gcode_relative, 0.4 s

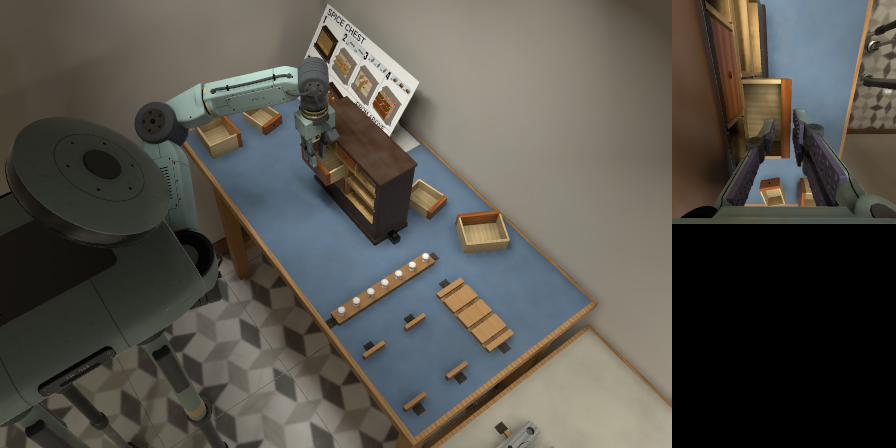R 655 143 205, 0 0 -100, -100 1 0, 23. Base. Camera 98 -714 1339, 34 47 -82, 81 -59 0

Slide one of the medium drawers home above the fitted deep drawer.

G91 G1 X-39.3 Y0.7 Z-6.2 A-0.2 B-14.9 C0.3 S22.5
